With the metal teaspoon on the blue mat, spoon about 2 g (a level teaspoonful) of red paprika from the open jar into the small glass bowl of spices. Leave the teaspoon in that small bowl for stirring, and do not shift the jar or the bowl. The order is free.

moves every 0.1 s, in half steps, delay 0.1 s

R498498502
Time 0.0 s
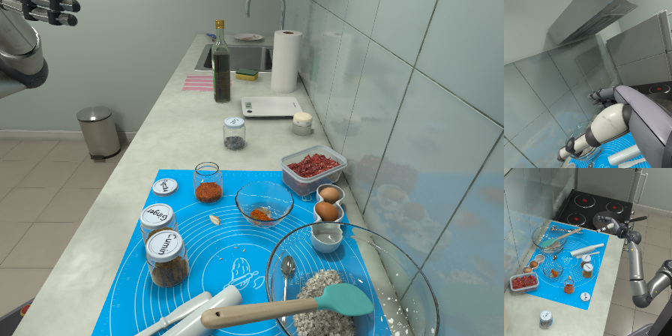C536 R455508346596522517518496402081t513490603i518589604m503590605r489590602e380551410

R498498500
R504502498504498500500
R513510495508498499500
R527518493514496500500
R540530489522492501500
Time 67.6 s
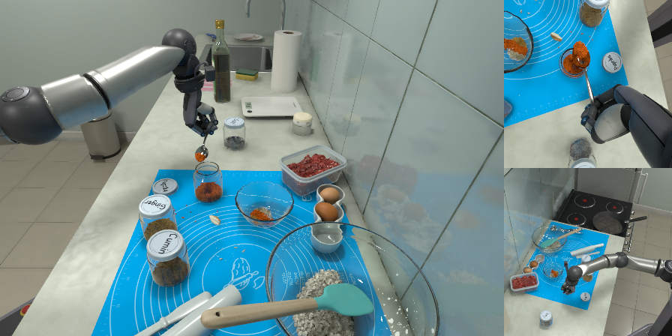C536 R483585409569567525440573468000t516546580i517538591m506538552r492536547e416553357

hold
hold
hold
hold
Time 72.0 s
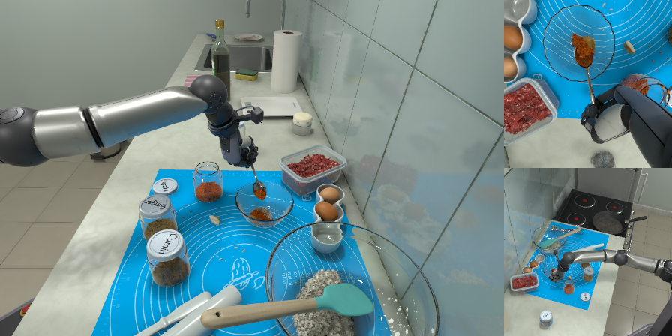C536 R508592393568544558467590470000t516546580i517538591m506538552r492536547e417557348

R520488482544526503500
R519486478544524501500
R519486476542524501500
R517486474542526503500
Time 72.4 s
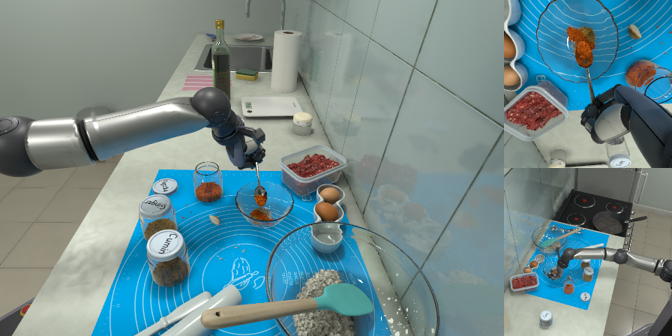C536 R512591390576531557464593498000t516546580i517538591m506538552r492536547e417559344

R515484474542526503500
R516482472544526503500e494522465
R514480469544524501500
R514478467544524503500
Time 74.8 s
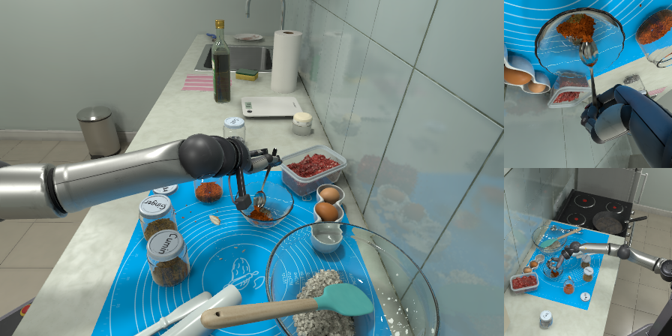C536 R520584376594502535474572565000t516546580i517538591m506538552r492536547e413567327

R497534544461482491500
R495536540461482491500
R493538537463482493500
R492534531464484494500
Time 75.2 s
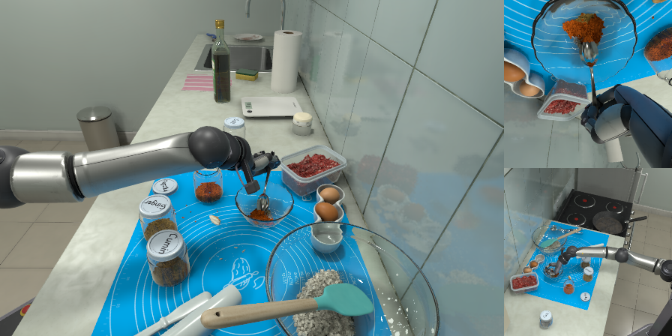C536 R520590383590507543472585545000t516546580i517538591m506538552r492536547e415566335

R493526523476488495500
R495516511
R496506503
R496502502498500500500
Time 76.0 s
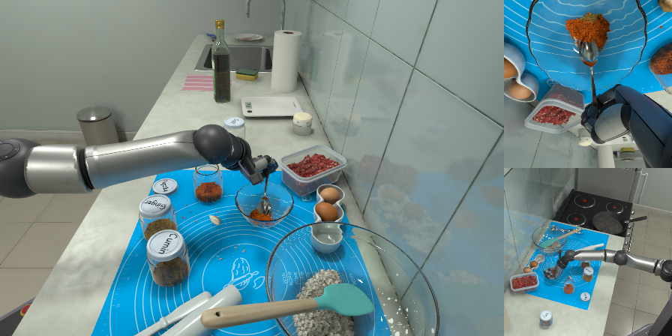C536 R519595387587511548472591531000t516546580i517538591m506538552r492536547e416566340

hold
hold
hold
hold
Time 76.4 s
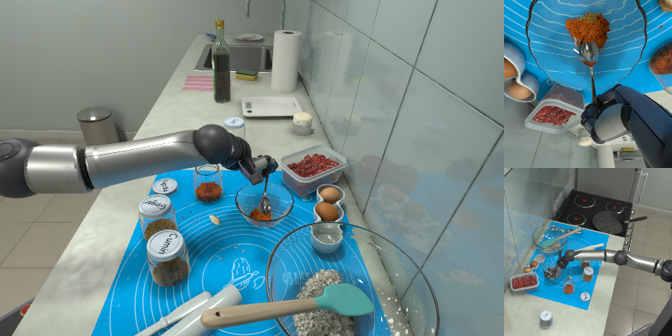C536 R519595387587511548472591531000t516546580i517538591m506538552r492536547e416566340

hold
hold
hold
hold
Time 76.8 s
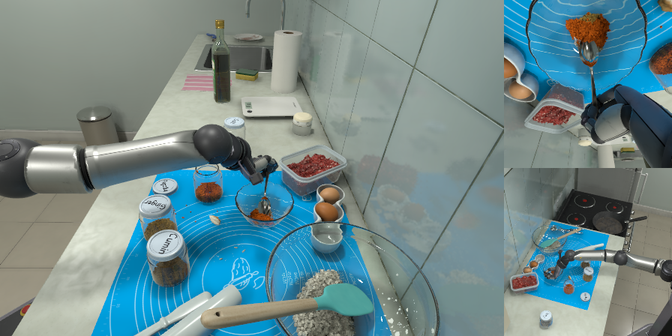C536 R519595387587511548471591531000t516546580i517538591m506538552r492536547e416566340

hold
hold
hold
hold
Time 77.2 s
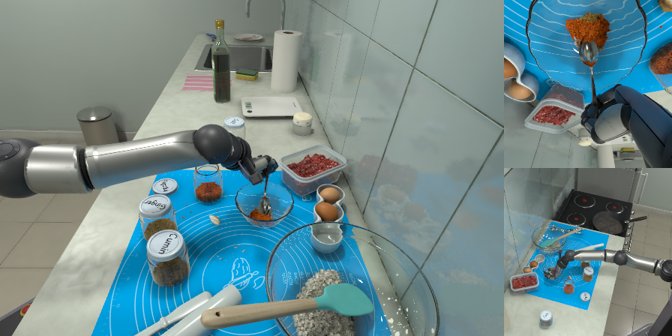C536 R519595387587511548471591531000t516546580i517538591m506538552r492536547e416566340

hold
hold
Ri504484484
Rt501503500i502491493
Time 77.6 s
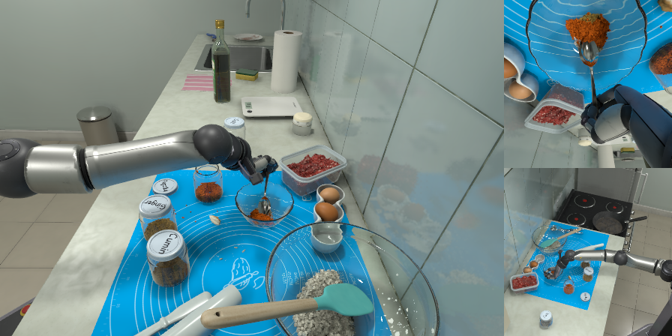C536 R519595387587511548471591531000t516546580i517538591m506538552r492536547e416566340

Rt500499500i500499500
Rt500498501i500501501
Rt500497502i500502501
Rt500496503i500503500
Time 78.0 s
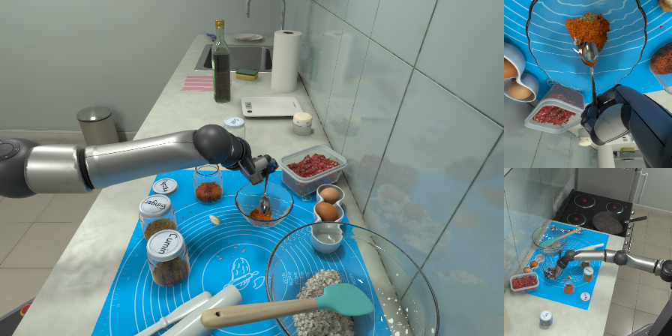C536 R519595387587511548471591531000t516545579i517540592m506538552r492536547e416566340

Rt499488506i499512500m500499502r500499502
Rt499487507m500499505r500498505
Rt499488507r500498506
Rt499491506i499504500m500500505r500499505
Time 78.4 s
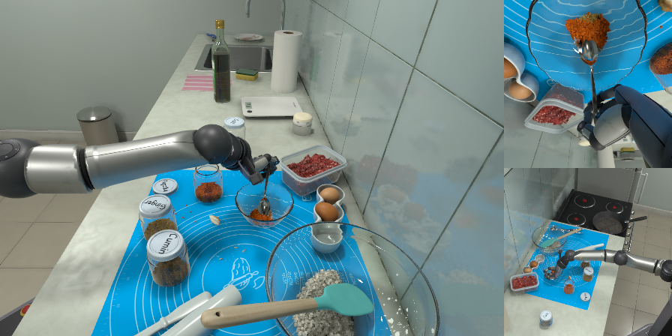C536 R519595387587511548471591531000t515534585i516550592m506537555r492534550e416566340

Ri499502499m500500505r500500504
Rt499496503m500500505
Rt500499501i500499499
R498496500t500493502i499505500r500500501
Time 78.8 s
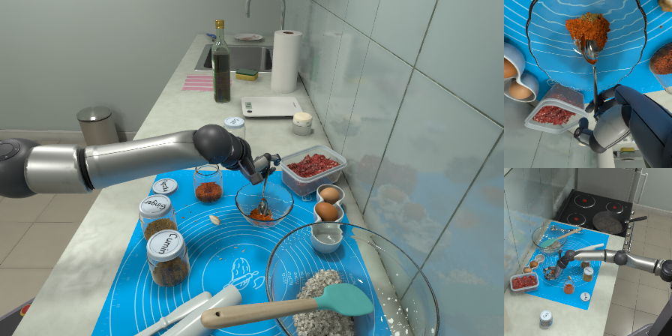C536 R519595387587511548471591531005t514527590i515553591m506537561r492534555e416566340

R498494502t500495500i500503500m499500501
R498494504t499491500i499508500
R497492506t499492501i499507500
Rt499494501
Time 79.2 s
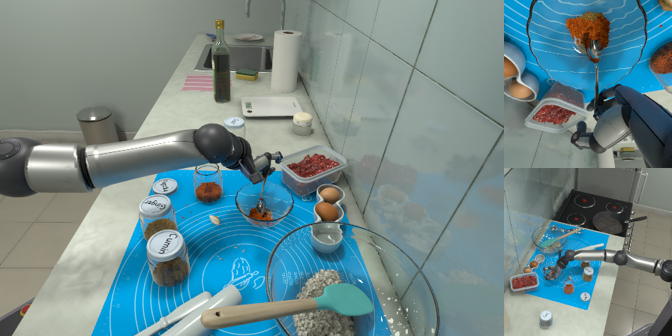C536 R520594387587511548471591531015t514520590i514558592m505537562r492534555e416566341

Rt500497500
hold
R496496502
hold
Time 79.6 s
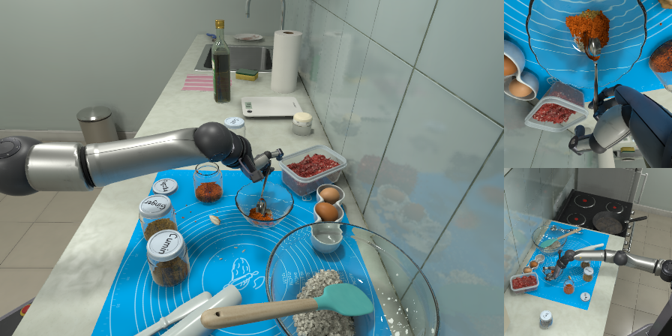C536 R520594387587511548471591531021t514516591i514563592m505537562r492534555e416566341

hold
hold
hold
hold
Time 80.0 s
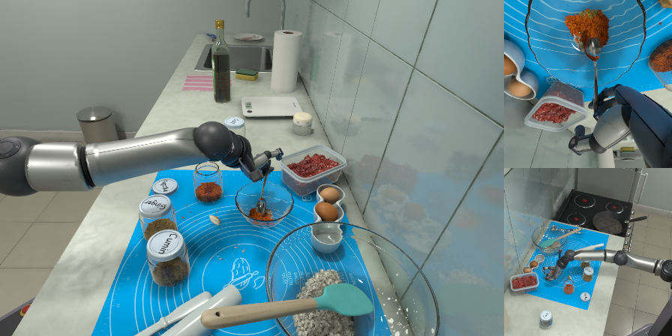C536 R519594388587511548471591531021t514516591i514563592m505537562r492534555e416566341

hold
hold
hold
hold
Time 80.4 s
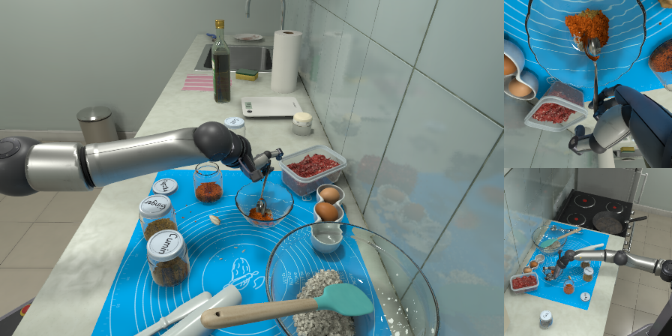C536 R519594388587511548471591531021t514516591i514563592m505537562r492534555e416566341

hold
hold
hold
hold
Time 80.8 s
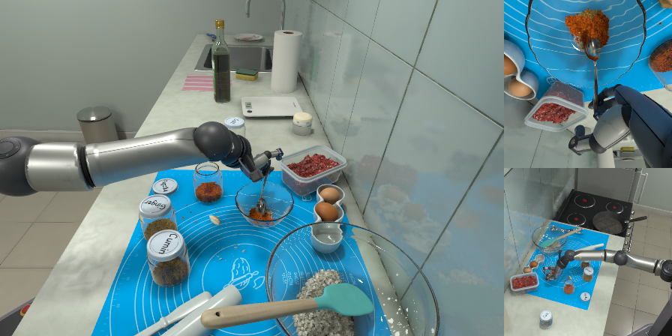C536 R520594388587511548471591531021t514516591i514563592m505537562r492534555e416566341

hold
hold
hold
hold
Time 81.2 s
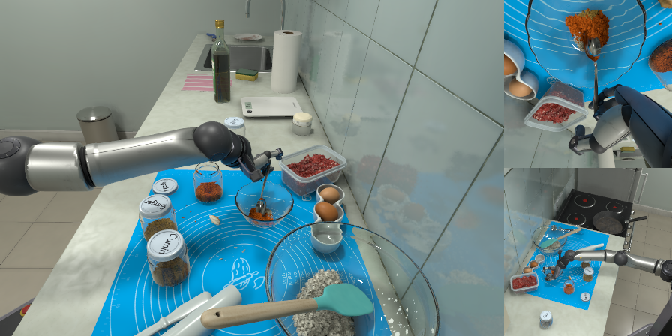C536 R519594388587511548471591531021t514516591i514563592m505537562r492534555e416566341

hold
hold
hold
hold
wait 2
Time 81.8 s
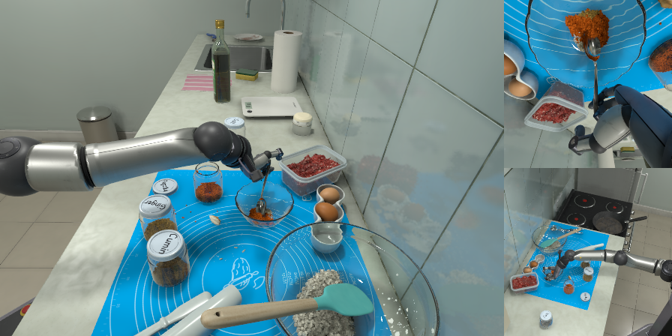C536 R519594388587511548471591531021t514516591i514563592m505537562r492534555e416566341

hold
hold
hold
hold
hold
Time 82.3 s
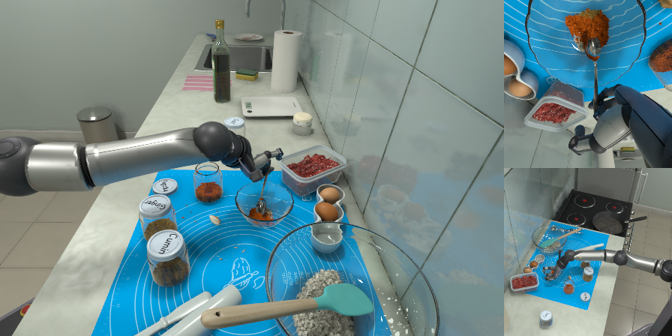C536 R519594388587511548471591531021t514516591i514563592m505537562r492534555e416566341

hold
hold
hold
hold
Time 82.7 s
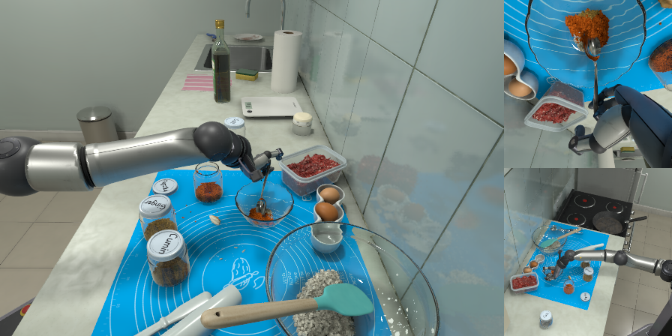C536 R519594388587511548471591531021t514516591i514563592m505537562r492534555e416566341

hold
hold
hold
hold
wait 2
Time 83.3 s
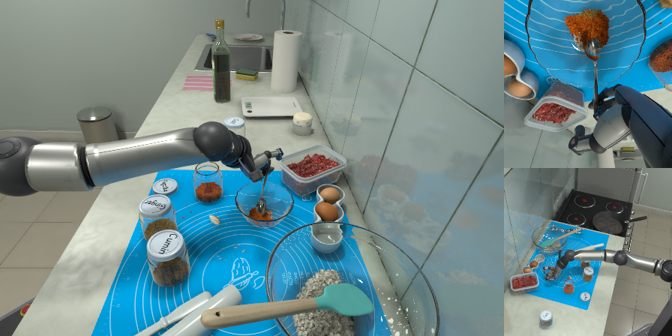C536 R519594388587511548471591531021t514516591i514563592m505537562r492534555e416566341

hold
hold
hold
hold
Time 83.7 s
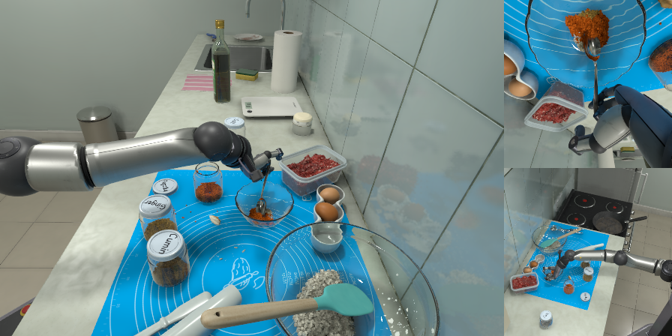C536 R519594388587511548471591531021t514516591i514563592m505537562r492534555e416566341

hold
hold
hold
hold
hold
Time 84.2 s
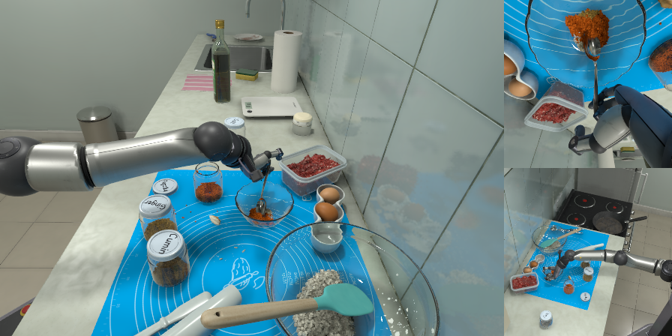C536 R519594388587511548471591531021t514516591i514563592m505537562r492534555e416566341

hold
hold
hold
Rt500498500i500501500
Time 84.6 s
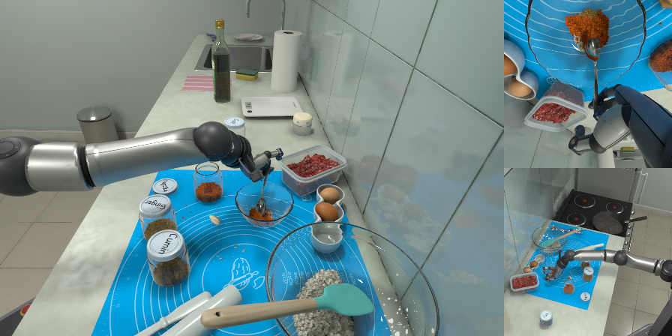C536 R519594388587511548471591531021t514516591i514563592m505537562r492534555e416566341

Rt499492501i499508501
hold
Rt499494501
hold
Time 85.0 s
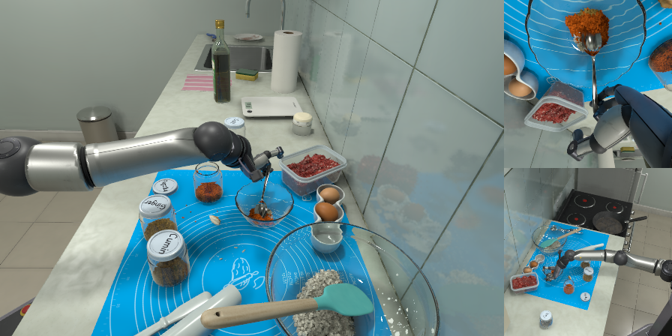C536 R519594388587511548471591531031t513510592i513569593m505537562r492534555e416566341

hold
Rt500498501i500502502
R494496497t500497504i500503504
R489496495t500498502i500501502
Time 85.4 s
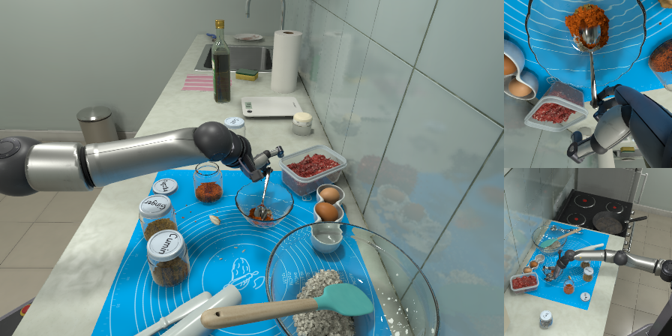C536 R519594388587511548471591531034t513508592i512572594m505537562r492534555e416566341

R483498492500510500500t500495507i500507509
R480502496502524500500t501492509i500505509
R478506497502536500500t501493508
R477508503502542500500t500496504i501502502
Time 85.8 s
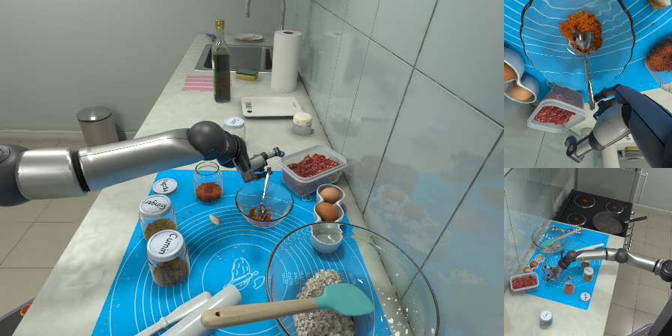C536 R518594386591511541474591533045t513501601i512579603m505537562r492534555e415566336

R477508505504544500500
R479508508504546500500t499499501i500502500
R481508508504546500500
R483508510504546500500
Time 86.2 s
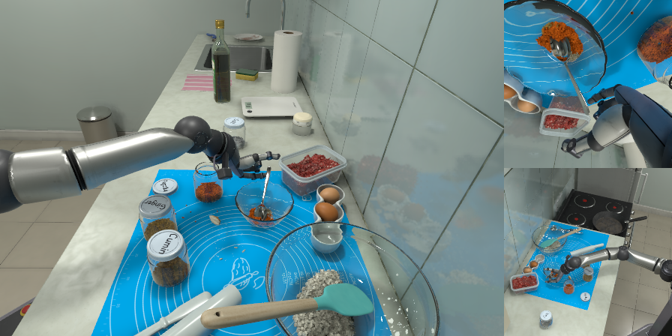C536 R515596386598511518482590540048t513498604i513581604m505537562r492534555e414565331

R484506512504546500500
R486506512504546500500
R488508513504546500500
R492508513504546500500
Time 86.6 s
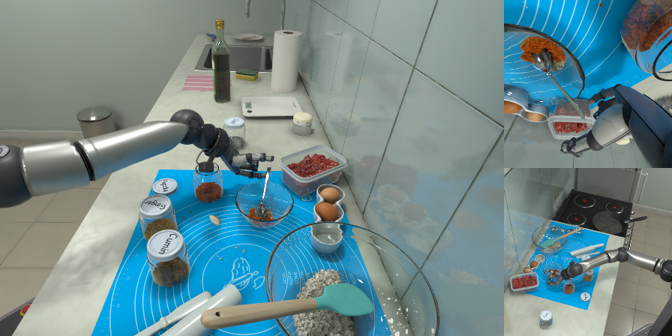C536 R513597387599511493493589544049t512497604i512581604m505537562r492534555e415565334

R496508514504546498500
R498508516502544498500
R499506512502534500500
R497502508500522500500
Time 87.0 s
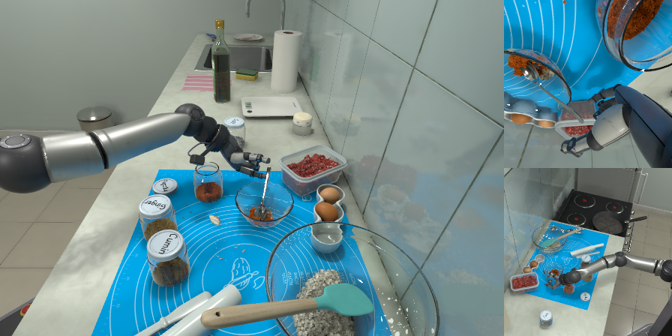C536 R512599389594512469505588547049t512497604i512581604m505537562r492534555e416566343

hold
hold
hold
hold
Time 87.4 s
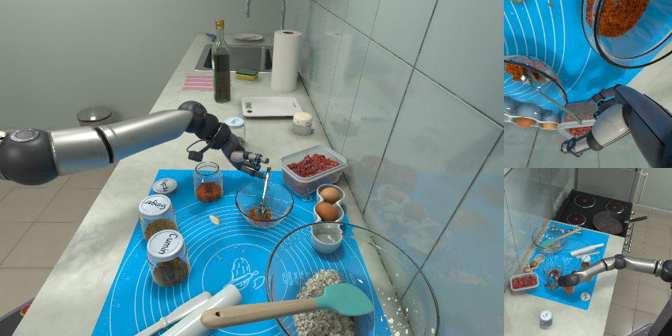C536 R512600389592512462508588546049t512497604i512581604m505537562r492534555e416567348

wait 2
Ri501501501m500500503
Rt500497500i503504501m500503517
Rt500494499i505505500m499518534
Rt500493499i506506499m500539539
Rt500494499m500550526
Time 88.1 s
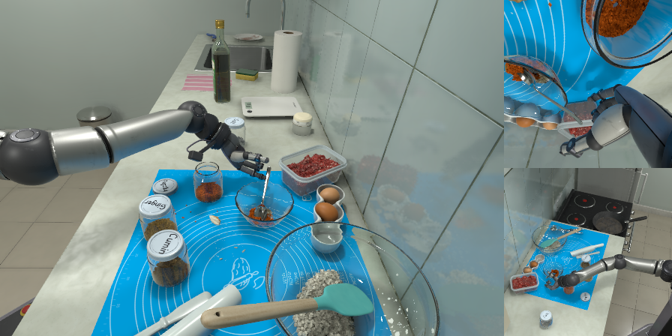C536 R512600389592512462508588546058t512494604i516585605m504543587r492534555e416567348

Rm502533511
Rt500499500i501501500m501521501
hold
hold
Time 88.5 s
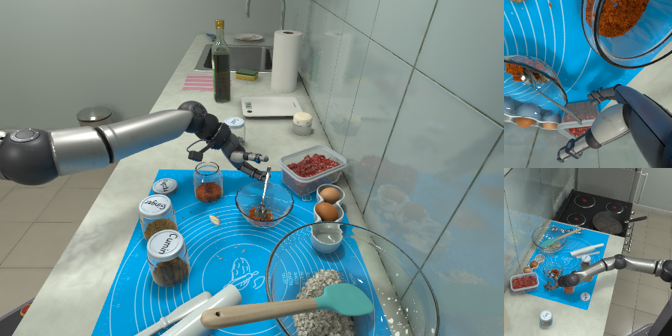C536 R512600389592512462508588546081t512489603i519589604m505587606r492534555e416567348

hold
hold
hold
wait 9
R498498500t500501500i500498500m500499499
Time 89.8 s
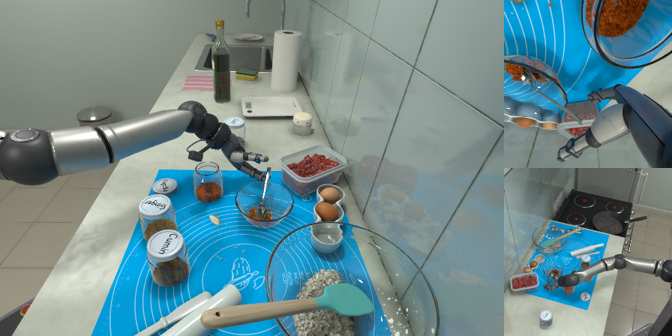C536 R512600389592512462508588546081t512490603i519589604m505590606r492534555e416567348

R500498496500508500500t500509501i500489501m500491499
R503500494498516500500t500514501i500486501m500488500
R505502491496522498500t500515501i501487500m500488500
R505502493494522497500t500509500i500498500m500492500
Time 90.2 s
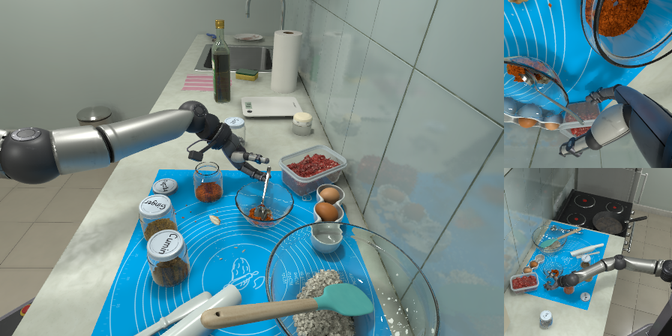C536 R513600388591512459509589546072t512497604i519580605m505583605r492534555e416567350

R503500492496516498500t500506500i500497500
Ri500497500m500497500
Rt500505500i500498500
Rt501512499i500495500m500495500r500500498
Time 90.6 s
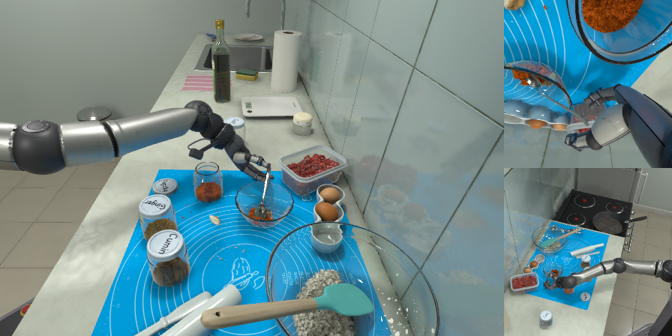C536 R514600387586510450514589543055t512507604i520574605m505575605r492534555e416567355

Rt500507500i500493500m500493500r500499500
Rt500511500i500488500m500488500r500500501
Rt500510500i500488500m500488500r500500501
Ri500488500m500488500
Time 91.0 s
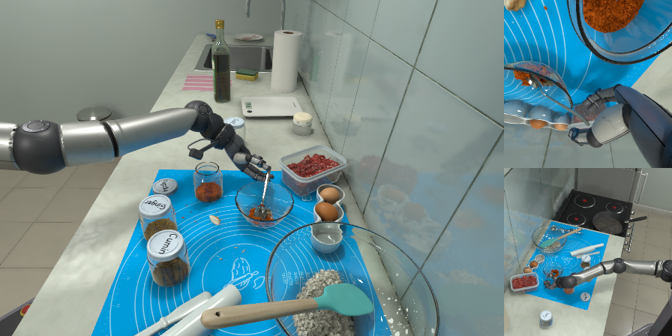C536 R514600387586510450515589543039t513516604i520566605m505568605r492533555e416567356

Rt500503500i500497500m500494500
Rt500506498i500496499m500496499r500500499
Rt499500500i500496500m500497500r499500500
Rt500502500i500497500m500498500r500500499
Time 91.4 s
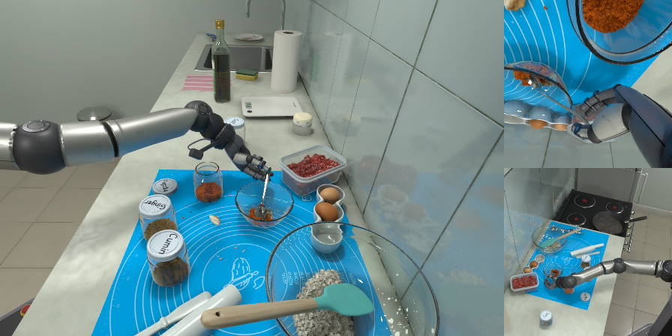C536 R514600387586510450515589543021t513524604i520557605m505557605r492534555e416567356

Rt501508498i499495499m500495499r500500498
Rt500499500i500499500m501500500r501500500
Rt501506499i500495499m500496499r500500499
Rt499497502i501501501m500500501r500500502
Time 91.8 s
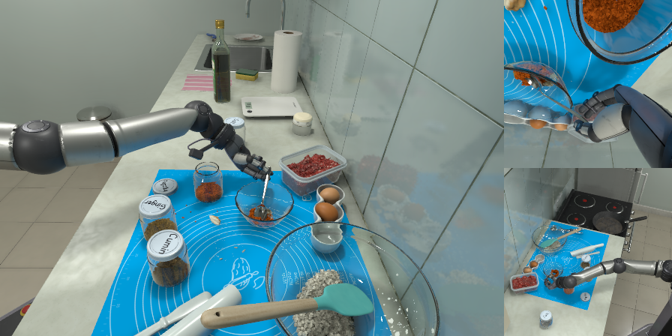C536 R514600387586510450515589543011t513529603i519552605m505553604r492534554e416567356

Rt500504499i500498499m500497499r500500501
Rt499499501i500499501m500499501
Rt500503500i500496500m500496500
Rt500501501m500497501
Rt500503501i500495500m500496500
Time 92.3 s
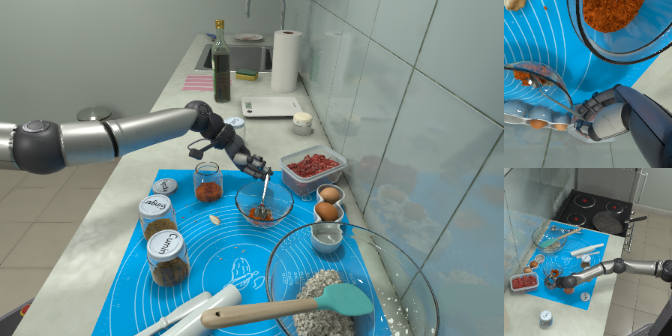C536 R514600387586510450515589543009t513529604i520550605m505551605r492534555e416567356

Rt500503500i500495500m500495500
Rt500504500i500495500m500495500
Rt500505500i500496500m500495500
Rt500504499i499497499m500499499
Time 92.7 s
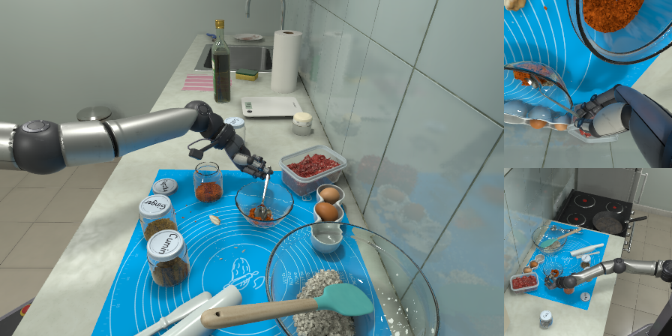C536 R514600387586510450515589543001t513532605i520545606m505546605r492534555e416567356

Rt501512495i498494497m500497497r500500498
Rt502519491i497490495m499493495
Rt502520490i497489495m499492495r500500497
Rt502519491m499492496
